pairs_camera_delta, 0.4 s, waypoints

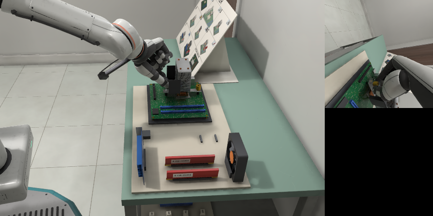R 10 -90 1086, 60 59 54, -15 -58 80, 2, tips 22 49 177, 23 81 178, 9 65 88, -14 61 79, -31 60 72. Base. Camera 644, 0 -81 -58

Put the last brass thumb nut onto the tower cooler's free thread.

position x=+5 y=+3 z=+4 rotation rx=+0.0 ry=+1.6 rz=+1.2 grip=-2 thumb thumb_x=+1 thumb_y=+9 thumb_z=-3 index index_x=+1 index_y=-8 index_z=-3 middle middle_x=+0 middle_y=-1 middle_z=+1 ring ring_x=+0 ring_y=+0 ring_z=+0 little little_x=+1 little_y=+0 little_z=+0 | base forward=+0 left=+0 turn_left=+0.0
